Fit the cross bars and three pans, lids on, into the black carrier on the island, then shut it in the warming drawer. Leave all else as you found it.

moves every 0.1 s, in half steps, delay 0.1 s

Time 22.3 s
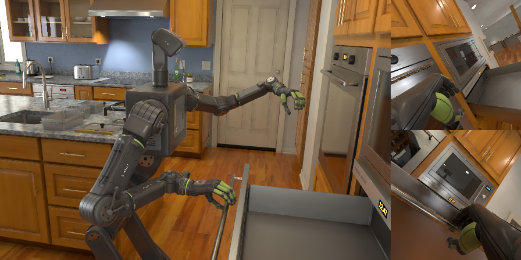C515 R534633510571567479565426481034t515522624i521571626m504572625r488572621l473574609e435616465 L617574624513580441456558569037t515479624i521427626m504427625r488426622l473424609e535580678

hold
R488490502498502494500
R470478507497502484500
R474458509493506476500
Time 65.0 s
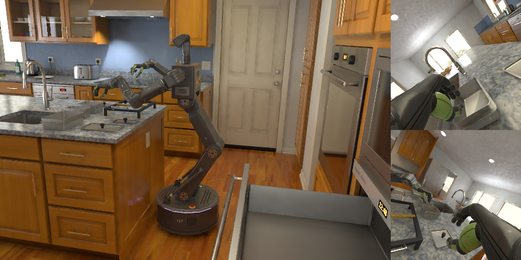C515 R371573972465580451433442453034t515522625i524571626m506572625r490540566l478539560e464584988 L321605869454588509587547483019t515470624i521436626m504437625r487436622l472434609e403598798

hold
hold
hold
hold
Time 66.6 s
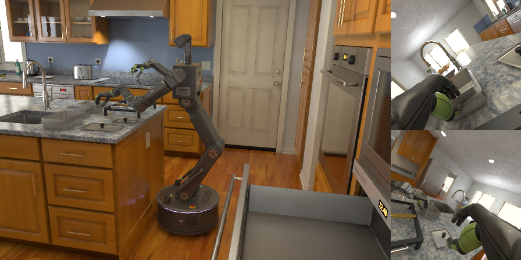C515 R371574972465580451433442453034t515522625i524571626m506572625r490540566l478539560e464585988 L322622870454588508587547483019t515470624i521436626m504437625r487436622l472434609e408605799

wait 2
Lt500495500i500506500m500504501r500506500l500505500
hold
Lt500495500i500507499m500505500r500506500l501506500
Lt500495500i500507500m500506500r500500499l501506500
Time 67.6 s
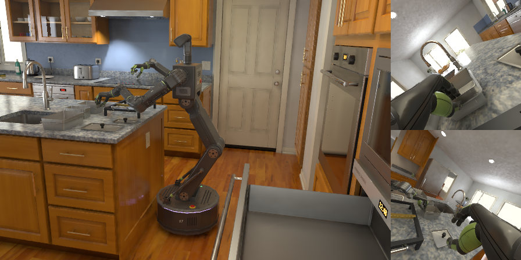C515 R371574972465580451433442453034t515522625i524571626m506572625r490540566l478539560e464585988 L322622870454588508587547483004t515463625i521444627m504444627r487439621l472444609e408605798

Lt504471485i499522491m501510494r501503499
Lt506461476i498528487m501515492r501505498
hold
L500500498
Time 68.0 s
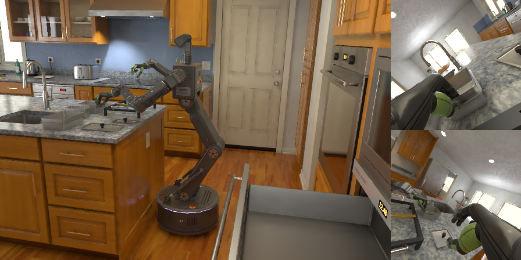C515 R371574972465580451433442453034t515522625i524571626m506572625r490540566l478539560e464585988 L322622870454589508587547483002t514461624i518445626m504444626r488440621l472450610e408605798

L500500498i499524488r500503499
L500500498m500512494r500502500
L502502498
hold
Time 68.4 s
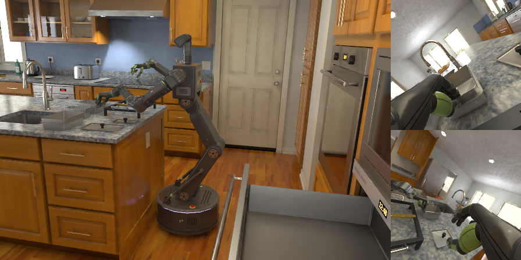C515 R371574972465580451433442453034t515522625i524571626m506572625r490540566l478539560e464585988 L321622870454588508587547483000t515458623i521447626m504445625r488442621l472450610e408605799

L504504496502500498500t507465479m502513493r500504499l501502499
hold
L502496498
L502480498
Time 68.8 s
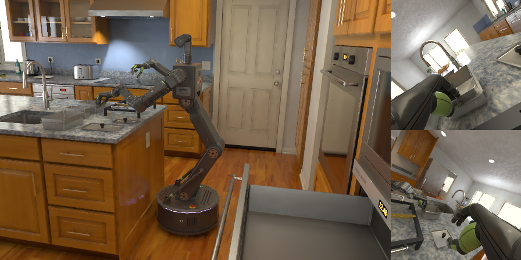C515 R371574972465580451433442453034t515522625i524571626m506572625r490540566l478539560e464585988 L322622870454589508587546483000t514458623i521447626m503445625r487442621l472450609e408605798

L502462498502504500500i498524488r501504499l500499501e488482494
L504448498502508502500e487474485
L508446496502516502500
L512444498502528504500
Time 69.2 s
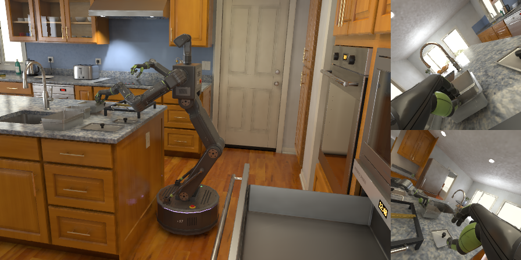C515 R370574972465580451433442453034t515522625i524571626m506572625r490540566l478539560e464585988 L322616870455589510587546481000t515458623i521446626m503445625r488442621l473452609e406602797

L518450501504536504500
L526456505504538504500i498525487r500505498l499499500
L532462507504536504500
L536468509504536502500
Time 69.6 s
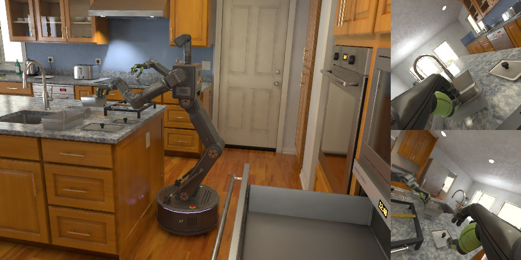C515 R371574972465580451433442453034t515522625i524571626m506572625r490540566l478539560e464584988 L325606871458588522579548461000t515458623i521446626m503445625r488442621l473452609e405596788

L538474512504536502500
L538476512504536504500
L540480512504536502500
L538482512504536502500t506466480
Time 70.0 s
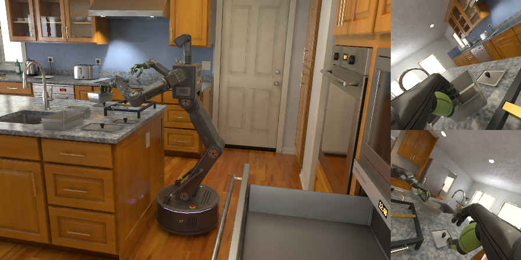C515 R371574972465580451433442453034t515522625i524571626m506572625r490540566l478539560e464584988 L333601874464587534565550443000t515458623i520446626m503446625r488443621l473452609e406591781

L537482514504536502500e497472482
L537484514504536502500e494476490
L535484513504536502500e496486496
L537484516506538502500e496496506
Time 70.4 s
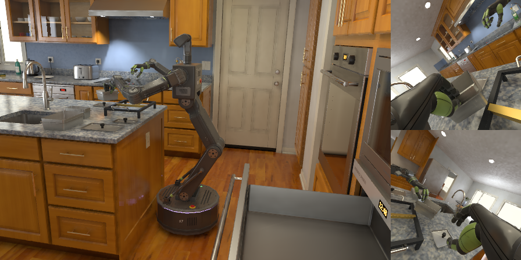C515 R371574972465580451433442453034t515522625i524571626m506572625r490540566l478539560e464585988 L341598878474586544547551428000t515458623i520446626m503446625r488443621l473452609e405586777

L537486516504538502500e495504514
L537486516504538502500e493510522
L535488515504536502500e491510526
L535488515504536502500
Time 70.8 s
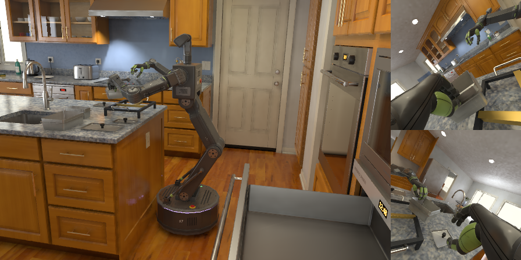C515 R371574972465580451433442453034t515522625i524571626m506572625r490540566l478539560e464584988 L349596882486585552525553419000t515458623i520446626m503446625r488443621l473452609e404586779

L535488517506538502500
L535490517506538502500
L535492515504536502500
L533494515504536502500t506467481l499499500
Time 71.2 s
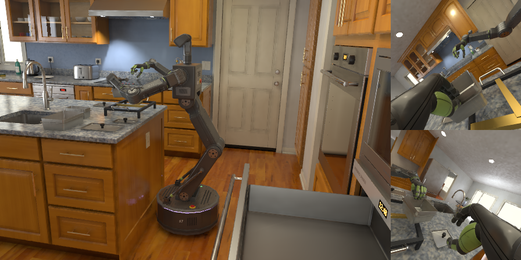C515 R371574972465580451433442453034t515522625i524571626m506572625r490540566l478539560e464585988 L357594886501583556501556417000t515458623i520446626m503446625r488443621l473452609e402588786

L529500515504534502500
L525508513504532502500
L518516507502524502500
L508520500
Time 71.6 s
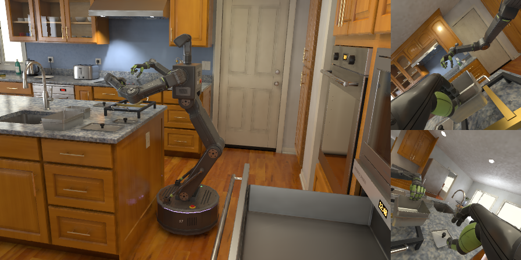C515 R371574972465580451433442453034t515522625i524571626m506572625r490540566l478539560e464585988 L363595890514582555479557421000t515458623i520446626m503446625r488443621l473452608e400589795

L502514496
L502504496
hold
hold
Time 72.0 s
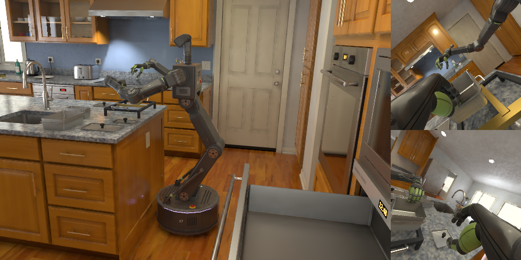C515 R371574972465580451433442453034t515522625i524571626m506572625r490540566l478539560e464585988 L364599891516582554475557421000t515458623i520446626m503446625r488444621l472451608e400590797

L502498498504500498500
hold
L502496496502500500500
L502502496500498502500
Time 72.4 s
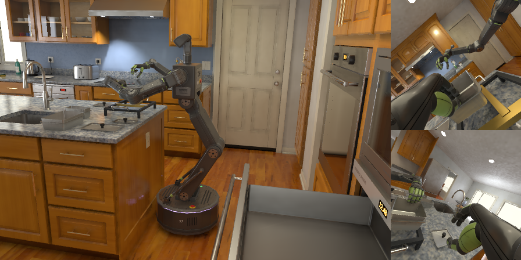C515 R371574972465580451433442453034t515522625i524571626m506572625r490540566l478539560e464585988 L364599891517582555475558422000t515458623i520446626m503446625r488444621l472451608e400590797

L502518496500494502500e502504492
L502532498500492502500t505467482m501512494r500504498
L502536498500490502500
L504540498500492502500
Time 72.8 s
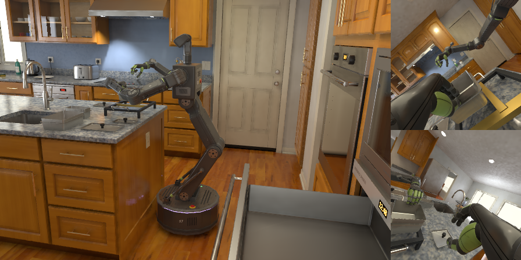C515 R371574972465580451433442453034t515522625i524571626m506572625r490540566l478539560e464585988 L364603891513583555477556421000t515458623i520446626m503446625r488444621l472451608e401591795

L502540498
L502536498
L502536498500500500500
L502532498494500502500
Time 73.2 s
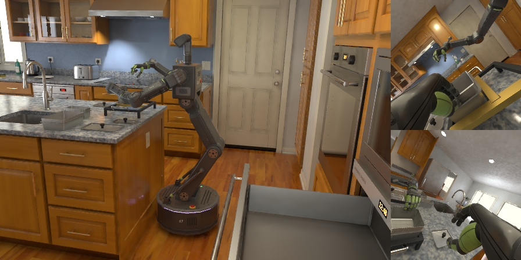C515 R371574972465580451433442453034t515522625i524571626m506572625r490540566l478539560e464585988 L364612891511583554479555419000t515458623i520446626m502447625r487444621l472451608e404596794

L502524498484500503500
L502514500482500503500
L502510500486500503500
L502506498490500504500
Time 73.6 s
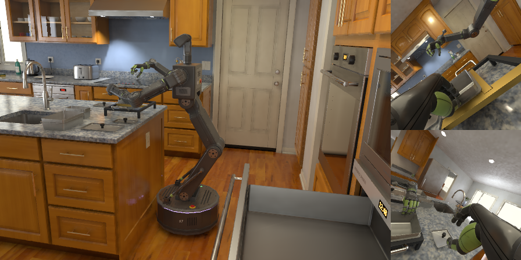C515 R371574972465580451433442453034t515522625i524571626m506572625r490540566l478539560e464585988 L364619891509588546478547414000t515458623i520446626m502446625r487444621l472451608e403595795

hold
Lt504467481m503512493l500499501
hold
hold
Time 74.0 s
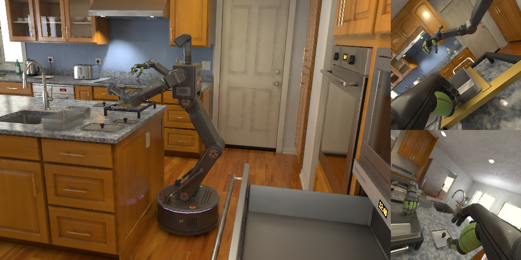C515 R371574972465580451433442453034t515522625i524571626m506572625r490540566l478539560e464585988 L364620891508591542477542412000t515458623i520446626m502446625r487445620l472451609e402594796

Lt501482493i500513495m500506497r500502499
Lt499500500i499500500m498500500r500501500l499500500
Lt500502500i499498500m499498500r500498500l500499499
Lt500504500i499496500m499496500r500495500l500497500
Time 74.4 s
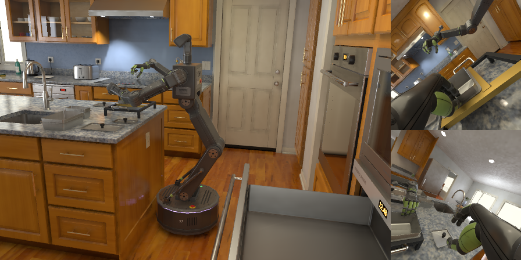C515 R371574972465580451433442453034t515522625i524571626m506572625r490540566l478539560e464585988 L364619891508590542477543412000t515459624i521445626m503445626r487444621l472451609e402594796

Lt500510500i500489499m500490500r500491500l499486500
Lt500513501i501489499m500491500r500490501l499486501
Lt500514501i501494499m501494499r500496501l500488500
Lt500508501l501493500
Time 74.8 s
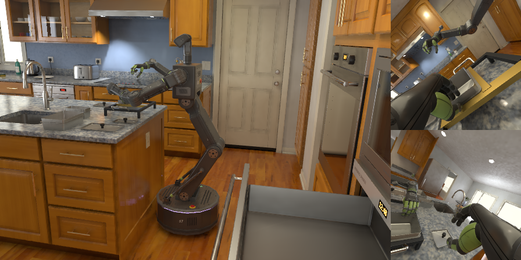C515 R371574972465580451433442453034t515522625i524571626m506572625r490540566l478539560e464585988 L364620891508590542477543412016t515467623i520435625m503436626r487435621l471439609e402594796

Li500502500m501501500
Lt500505502
L502500498
Lt500505502
L502492498
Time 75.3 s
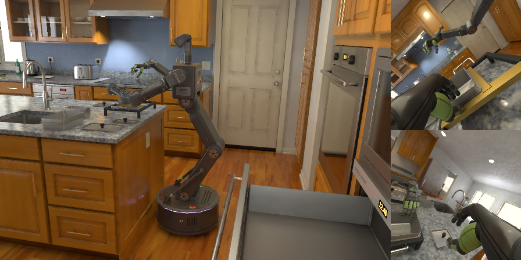C515 R371574972465580451433442453034t515522625i524571626m506572625r490540566l478539560e464585988 L364619891508590542478543412018t515469624i521436625m504436625r487436621l472434609e402594796

L502480496
L502464496500498500500
L502450496500496500500t500498500e490474492
L493448480500484500500t500497499
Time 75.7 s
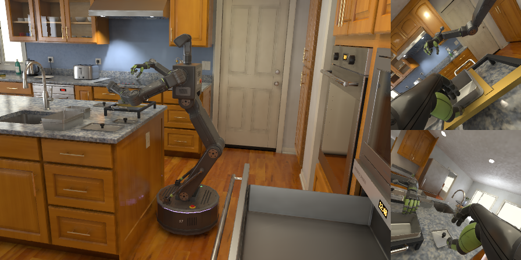C515 R370574972465580451433442453034t515522625i524571626m506572625r490540566l478539560e464585988 L364616891508591542478542412022t515474625i521436625m504437625r487436621l472434609e402593795

L478462451502468500500t500497499
L465476430502456500500
L457490422502454500500t500499500
L455496424504454500500
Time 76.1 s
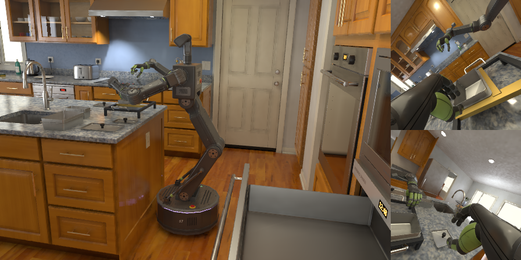C515 R371574972465580451433442453034t515522625i524571626m506572625r490540566l478539560e464585988 L359607882498590543497543410019t515471624i521436625m504437625r487436621l472434609e403589784

L453500426502452500500
L453498428502452500500e526482445
L453500428502454500500
L451500430502454500500
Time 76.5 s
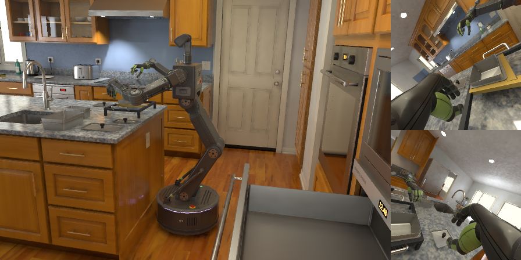C515 R371574972465580451433442453034t515522625i524571626m506572625r490540566l478539560e464584988 L347607866483590541529544415019t515470624i521436625m504437625r487436621l472434609e410587770

L451502430502452498500
L451498430502452500500
L449498432502452500500
L449498432502452500500
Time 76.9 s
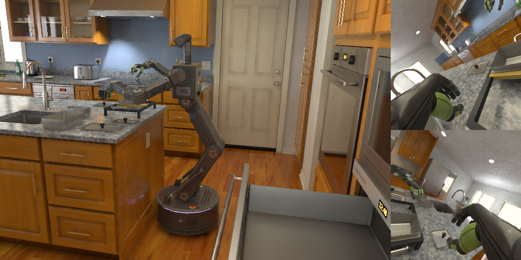C515 R371574972465580451433442453034t515522625i524571626m506572625r490540566l478539560e464584988 L335607851470589534556545431018t515470624i521436625m504437625r487436621l472434609e414584762

L447498432502452500500
L445498434502452500500
L445500436502452500500
L446506440502454500500
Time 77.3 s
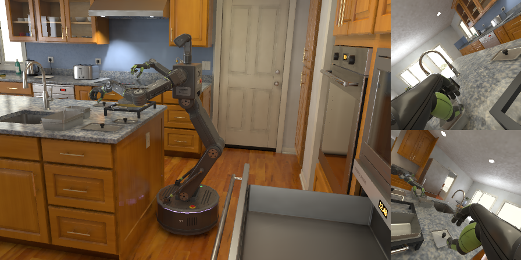C515 R371574972465580451433442453034t515522625i524571626m506572625r490540566l478539560e464584988 L323607836460589523577546456018t515470624i521436625m504437625r487436621l472434609e416586762

L450516446500456500500
L466522461500466500500
L485522481
L498516496
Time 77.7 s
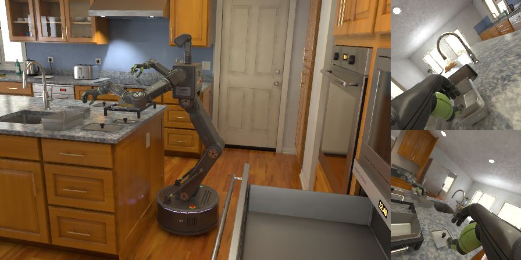C515 R370574972465580451433442453034t515522625i524571626m506572625r490540566l478539560e464584988 L312611824455589510587546482018t515470624i521436625m504437625r487436621l472434609e414591767

hold
hold
hold
hold
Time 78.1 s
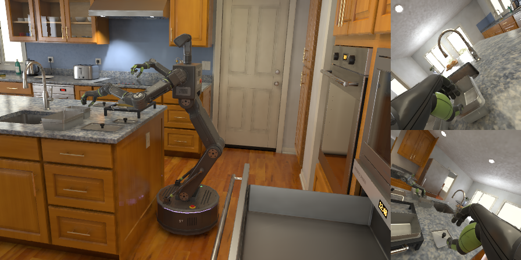C515 R371574972465580451433442453034t515522625i524571626m506572625r490540566l478539560e464584988 L312613824455589510587546483018t515470624i521436625m504437625r487436621l472434609e414592767

hold
L502498500
hold
L502498500
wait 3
L506510504498498502500
L508522508
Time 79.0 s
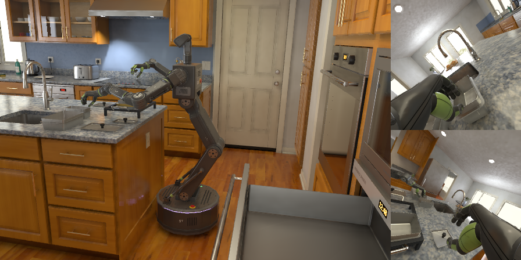C515 R371574972465580451433442453034t515522625i524571626m506572625r490540566l478539560e464584988 L312613824455589510587546483018t515470624i521436625m504437625r487436621l472434609e414592768

L506526506
L502522500
L502520498
L502520498
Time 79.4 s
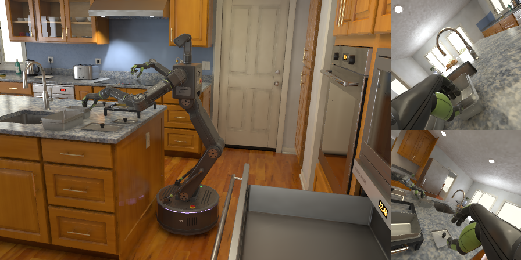C515 R371574972465580451433442453034t515522625i524571626m506572625r490540566l478539560e464584988 L312618826454588508587547483018t515470624i521436625m504437625r487436621l472434609e415595769

L502516498
L502510500
hold
hold
